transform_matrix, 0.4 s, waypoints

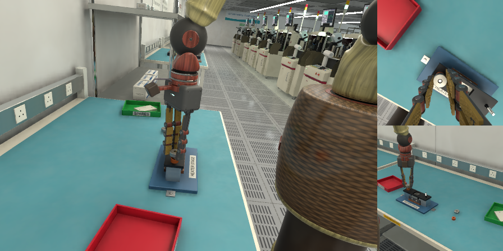R 452 247 952, 1 1 -100, 85 -53 0, 26. Camera 228 767 1257, 33 -86 -38, -91 -39 11
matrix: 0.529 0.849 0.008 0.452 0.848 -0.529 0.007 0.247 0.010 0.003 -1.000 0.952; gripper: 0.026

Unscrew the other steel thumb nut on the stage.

matrix: -0.332 0.943 -0.001 0.451 0.943 0.332 0.010 0.247 0.009 0.002 -1.000 0.952; gripper: 0.014
